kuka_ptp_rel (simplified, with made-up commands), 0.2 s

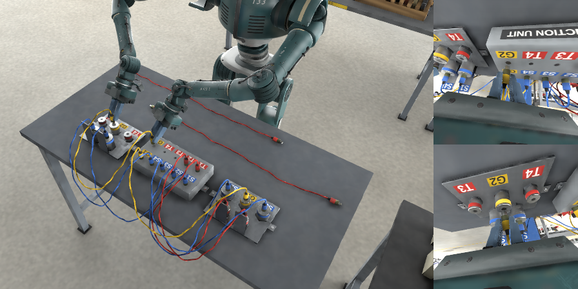R joints 73 60 -106 104 30 -43 74, 534 -298 90, 63 2 -77, -3 100 -1, 16. L joints 75 2 -107 80 35 -59 83, 531 -96 94, 61 -20 -77, 31 95 1, 16. Torso joints 492. Base. Camera 1171 571 1069, -57 -35 -74, -55 83 3

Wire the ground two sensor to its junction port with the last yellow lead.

R: PTP_REL {A1 -0.85, A2 -0.50, A3 -0.03, A4 -0.77, A5 -1.00, A6 0.48, A7 0.77}
R: GRIP(0.0)
L: PTP_REL {A1 -0.65, A2 -0.13, A3 -0.41, A4 -0.55, A5 -0.67, A6 0.48, A7 0.36}
L: GRIP(0.1)
SET_torso({t1 -1.9})
